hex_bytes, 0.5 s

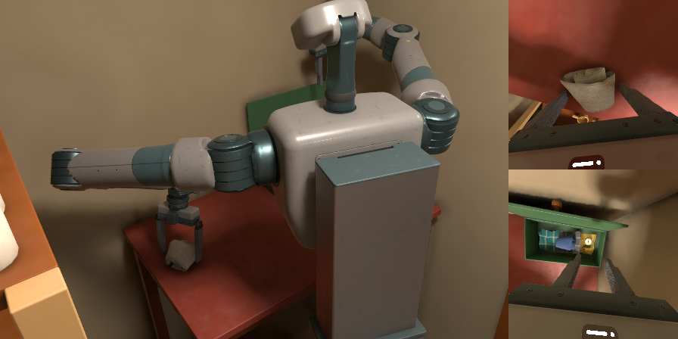R 242 593 1683, 5 99 12, 86 -10 51, 59. L -312 951 1125, -9 98 -19, 91 0 -41, 127. Base. Camera 980, -4 50 86, 100 7 0

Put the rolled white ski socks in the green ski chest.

8008008008008008008A080780A8497F47FA7E4010800800800
